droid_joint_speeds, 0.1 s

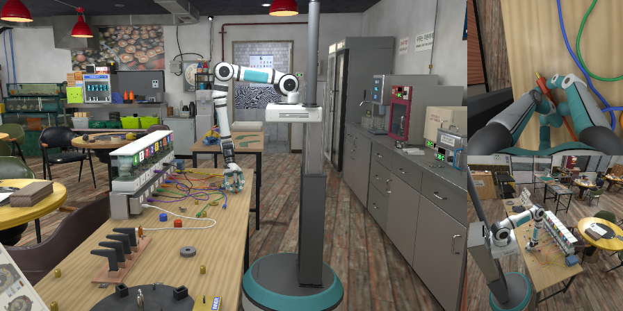R joints -16 72 116 93 31 -16, 321 207 835, -23 46 -86, 38 -77 -52, 39, tips 0 28 100, 13 -2 144, 16 22 108, -16 22 108, -13 -2 144. Torso joints 918. Base. Camera 106 2040 1418, 12 -97 -21, -99 -12 -1

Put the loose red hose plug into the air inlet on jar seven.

[0.00, -0.02, 0.02, 0.02, 0.00, -0.01, 0.76, 0.000, 0.000, 0.000, 0.000, 0.000, 0.000, 0.000, 0.000, 0.000, 0.000, 0.000, 0.000, 0.000, 0.000, 0.000, 0.001, 0.000, 0.000, 0.00]
